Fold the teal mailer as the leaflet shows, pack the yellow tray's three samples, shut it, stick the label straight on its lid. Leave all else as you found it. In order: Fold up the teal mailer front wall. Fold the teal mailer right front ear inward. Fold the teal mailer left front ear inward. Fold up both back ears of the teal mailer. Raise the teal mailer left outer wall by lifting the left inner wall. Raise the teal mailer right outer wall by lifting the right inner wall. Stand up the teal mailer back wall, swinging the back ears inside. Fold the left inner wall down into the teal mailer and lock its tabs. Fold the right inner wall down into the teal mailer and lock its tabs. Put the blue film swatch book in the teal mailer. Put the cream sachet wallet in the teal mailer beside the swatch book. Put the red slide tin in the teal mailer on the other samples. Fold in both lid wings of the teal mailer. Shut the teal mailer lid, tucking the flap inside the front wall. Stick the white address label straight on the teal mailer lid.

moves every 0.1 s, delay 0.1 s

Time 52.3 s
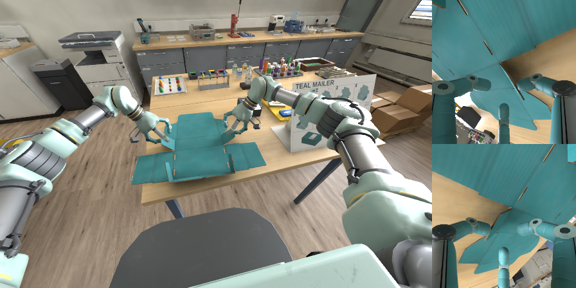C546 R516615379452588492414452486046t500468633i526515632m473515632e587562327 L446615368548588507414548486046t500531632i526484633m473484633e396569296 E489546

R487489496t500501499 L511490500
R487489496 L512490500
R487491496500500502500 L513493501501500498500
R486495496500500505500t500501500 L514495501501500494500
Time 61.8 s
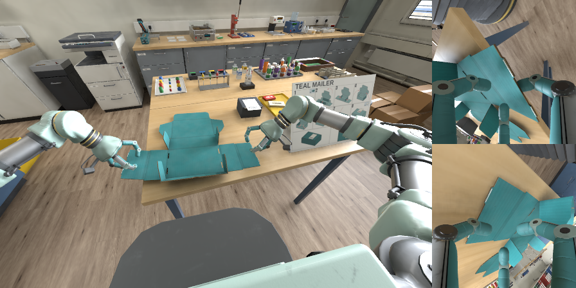C546 R538617356438577489424437487043t500473633i526515632m473515632e619568306 L420619337546588508413547485044t500528632i526484633m473484633e368572266 E489546

Rt500497499 L500496499
Lt500501500
hold
Rt500499500 Lt500502500
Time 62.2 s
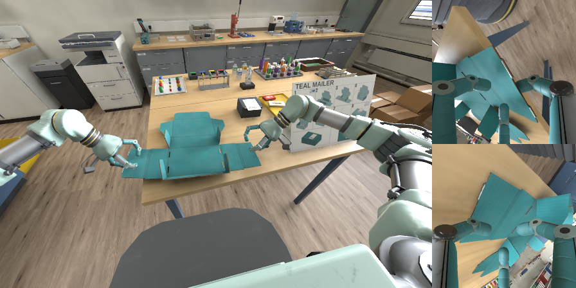C546 R538617356437577490424436487045t500470632i526515632m473515632e619568306 L420619337546588508413547485045t500529632i526484633m473484633e368571266 E489546

L500499499t500502500
Lt500502500
Lt500502501
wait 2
R489481500503494497500t500498501i502501502m498501502e488488514 L500505500
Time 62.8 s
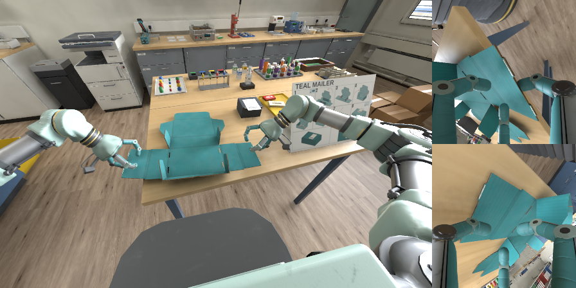C546 R538617356437577490424436487046t500469632i526515632m473515632e619568306 L420619337546588508413547485046t500531633i526484633m473484633e368571266 E489546

R477465502506487493500t500495507i510506512m491506512e477478525 L501511502
R461456503508482490500t500483514i512507512m489507512e464469536 L501517503500501500500
R450461503509480488500i510506509m490506509e453471541 L501518503
R442470501509480488500i506504504m494503504 L502517502
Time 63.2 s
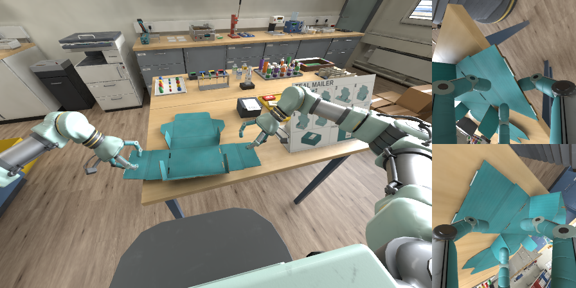C546 R531608357444581486423442474069t500458644i537521644m463522644e610560314 L420622338546588507413547485046t500531633i526484633m473484633e369573267 E489546

R438478499510480488500i503502502 L503515501
R436486495510480489500 L504513500
R436492492510480489500 L504512498
R435496490509480489500 L504508498
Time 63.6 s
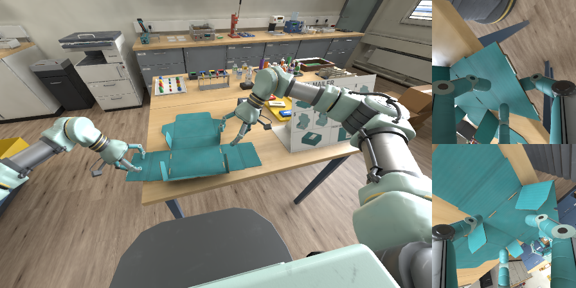C546 R512602357458589484424456452080t500452647i541524646m459524646e592553326 L421628338546588507413547486046t500531633i526484633m473484633e370576267 E489546

R435497489509480489500
R434498488510480489500 Lt500500499
R434498488510480489500
R435499488510480488500
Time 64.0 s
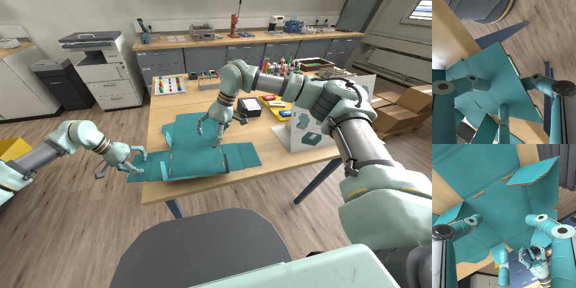C546 R492601354473595486433471432080t500452647i541524647m459524646e569547333 L422630338546588507413547486046t500531633i526484633m473484633e371577267 E489546

R435498488510480489500
R435498488510480489500
R436499488510480489500
R439506488510480489500
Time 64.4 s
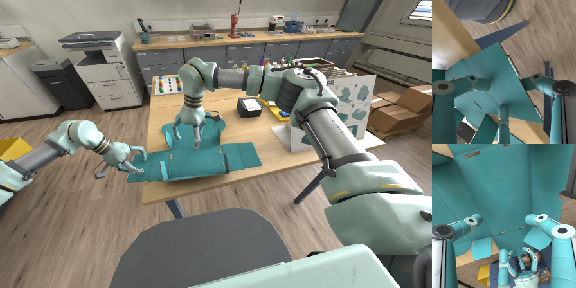C546 R472601350488599492447486416080t500452647i541524647m459524647e543541332 L422630338546588507413547486046t500531632i526484633m473484633e371577267 E489546

R444515489509482490500
R461529492506487493500
R479541495504493496500
R495549498
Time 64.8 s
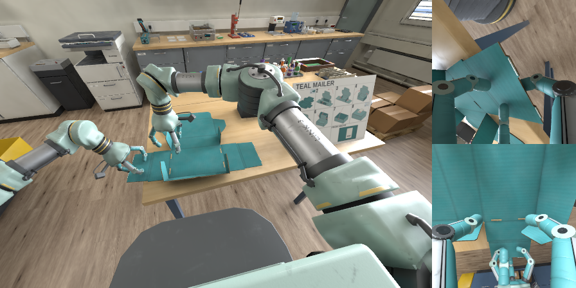C546 R455607348500600499463499407080t500452647i541524647m459524647e523542328 L422630338546588507413547486046t500531632i526484633m473484633e372577267 E489546

R501551499
R502542499
R501533499
R501524498
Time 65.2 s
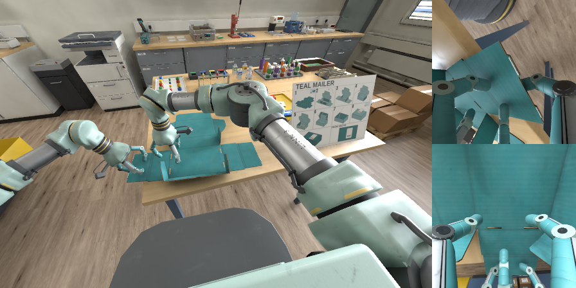C546 R454622348500600500464500407080t500452647i541524647m459524647e521552328 L422630338546588507413547486046t500531632i526484633m473484633e371577267 E489546

R501520498
R502513499
R502513499
R502512499m499501501
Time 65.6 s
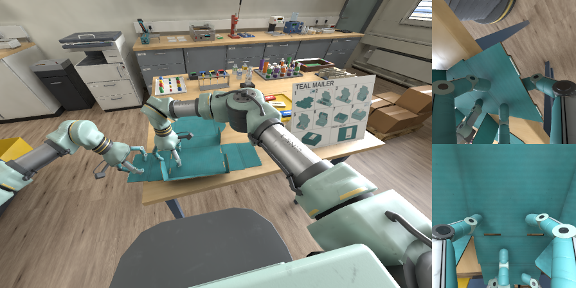C546 R454626349500600500464500407080t500452647i542524646m459523646e521554329 L422629338546588507413547486046t500532632i526484633m473484633e371577268 E489546

Lt500499500
hold
Ri499500502
Rm498502501
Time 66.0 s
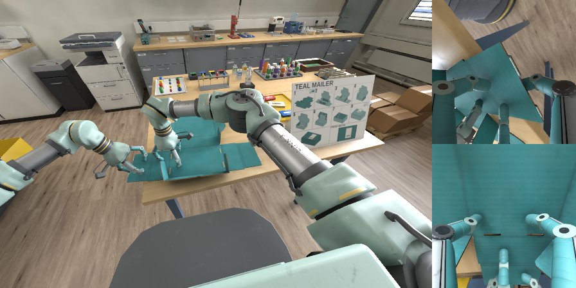C546 R454626349500600500464500407080t500452646i542524646m459523646e521554329 L422630339546588507413547486046t500531632i526484633m473484633e371577268 E489546

hold
Ri499501502 L501499501
Rm498502502
Ri498501502
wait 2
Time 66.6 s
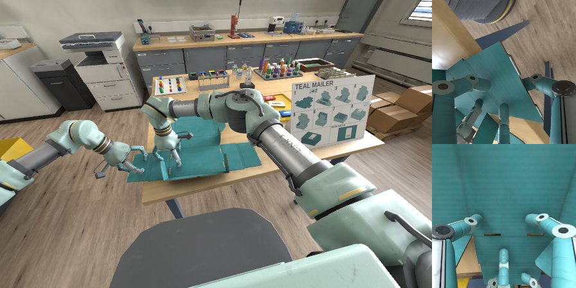C546 R454626349500600500464500407080t500452646i542524646m459524646e520554329 L422630339546588507413547486046t500531632i526484633m473484633e371577269 E489546

Ri498501503m497502502 L501492501
L502486502500501500500
L504480502500501499500
Ri498501502m497503501 L507479502
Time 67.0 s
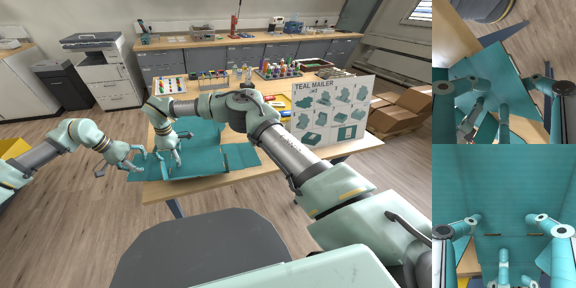C546 R454626349500600499464499407080t500452647i542524647m459523647e520554329 L422627339546588507413547486046t500531633i526484633m473484633e371575269 E489546

L509480502500500497500
L511481502501500497500
L512482502501500495500t500499500
Ri498501501m496503501 L514482502501500494500
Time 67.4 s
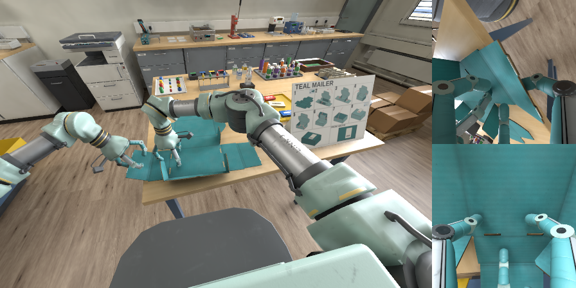C546 R454626349500600499464499407080t500452647i542524647m459523647e520554329 L425621340549587508414550487047t500532633i526484633m473484633e371574270 E489546

L516484503501500493500
Rm496504501 L517485503501500493500t500498499
Ri498502501 L519488503501501493500
L519490502501501493500t500497499
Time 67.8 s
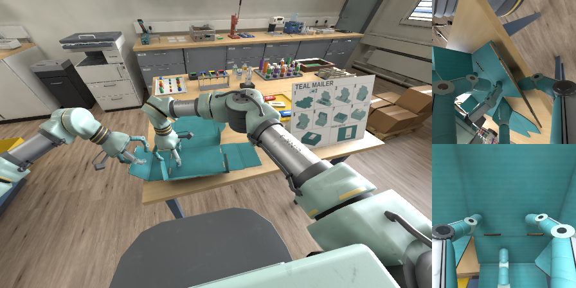C546 R454626349500600499464499407080t500452647i542524647m459524647e521554329 L430616341555583509418556487047t500532633i526484633m473484633e372574271 E489546

L515493502
L509497501500500497500
Rm495504501
hold
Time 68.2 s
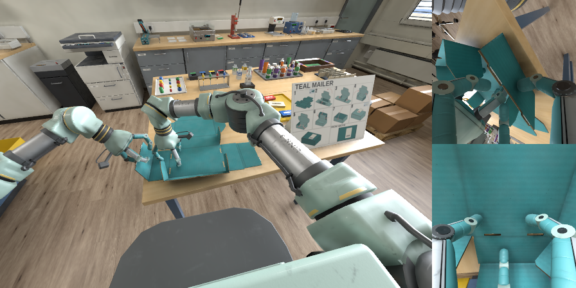C546 R454626349500600499464499407080t500452647i542524647m459524647e521554329 L433614341559580509421560488046t500531632i526484633m473484633e372575271 E489546

hold
hold
L501508500499500505500
L501516500498500510500
L502523500498500515500t500499501
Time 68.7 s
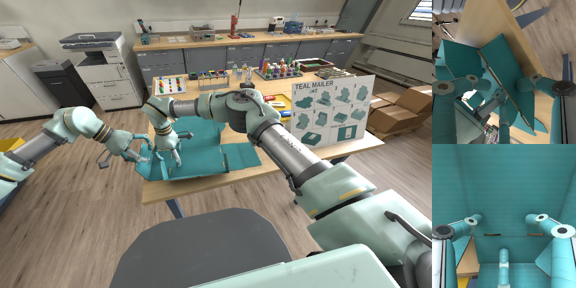C546 R454626349500600499464499407080t500452647i542524647m459524647e521554329 L433616341556582508419557488046t500531632i526484633m473485632e373575272 E489546

R502511499 L503525500498500516500
R504502500 L505524500498500516500
R510491502m494504501 L506521500498500514500t500499500
R528487504t500499500 L506514500498500510500
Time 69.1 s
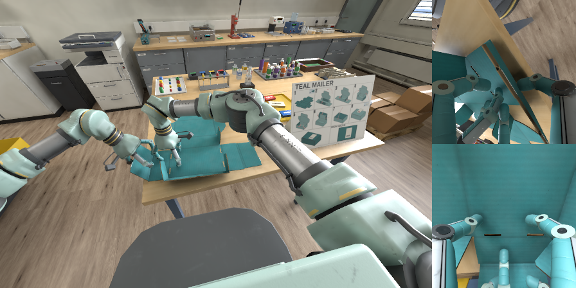C546 R455625349500600499464499407081t500452647i540526647m457525647e521553329 L434624341542591506410542486046t500531633i526484633m473485633e376574276 E489546

R549484506501501500500i500499500m496503500 L504507500499500506500
R567487506i501499499m502499499
R575491505i502499499m504497499 Lt500501500
R576497505m504497499
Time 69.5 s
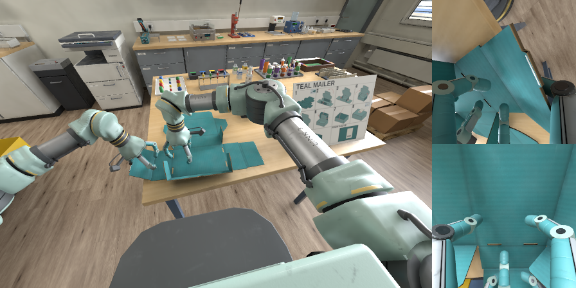C546 R472622350500600500463500407082t500452647i541525647m456526647e540549333 L435626341537593505408538486045t500530633i526484633m473485633e377574277 E489546

R572500505
R556507504
R538514502
R520519501
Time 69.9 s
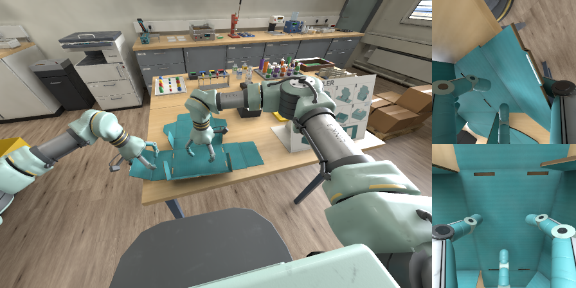C546 R491623352500600500463500407081t500452647i542525647m458525646e558549334 L434626341537593505408537486046t500531633i526484633m473485633e376574277 E489546

R509520500
R504514500
R502512499i500499501
Rt500501500m501499501
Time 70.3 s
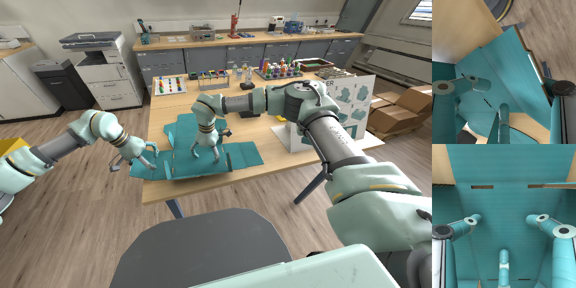C546 R493626353500600500463500407082t500451646i542525646m458525646e559551335 L434626341537593506408538486046t500531633i526484633m473485633e377574278 E489546

hold
hold
Ri500498502
L504496500
Rm501498502 L510491502500499500500
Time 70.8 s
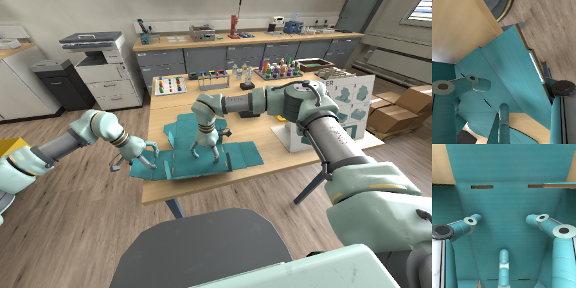C546 R493626353500600500463500407081t500451646i542525646m458525646e559551335 L434626341537593505408538486046t500531633i526484633m473485633e377574278 E489546

L515485503500499501500
L517481503500499502500t500500499
Rt500502501i499498502 L517477503499500504500
L516476502499500506500t500498499
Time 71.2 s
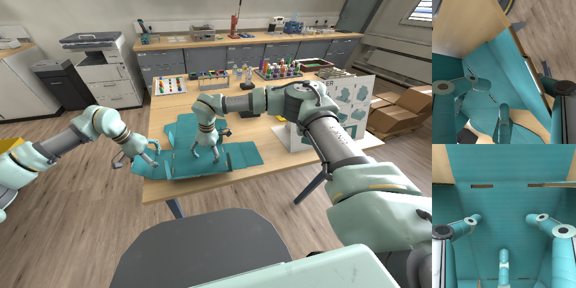C546 R492626353499600499463499407081t500452647i542524646m459524647e559551335 L438621342536593506408536485047t500533633i526484633m473485633e379572281 E489546

L516475502499500507500
L516476502499500508500t500497499
L518476503499500508500t500496499
L519477503499500508500
